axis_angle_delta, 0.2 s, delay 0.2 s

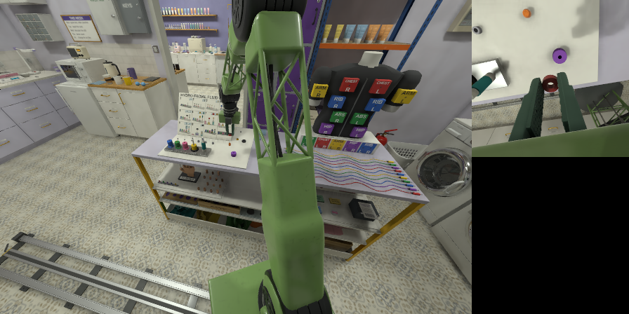R 793 -10 1001, 0 0 -100, -43 -90 0, 20. Base. Head -16 40. Camera 22 172 1495, 74 -21 -64, -27 -96 0

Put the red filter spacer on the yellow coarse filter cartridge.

position: 3.8 9.5 -0.1; rotation: 0.07 0.00 -1.00 1.3; gripper: 1.8
base: 0.0 0.0 0.0
head: -0.1 0.0
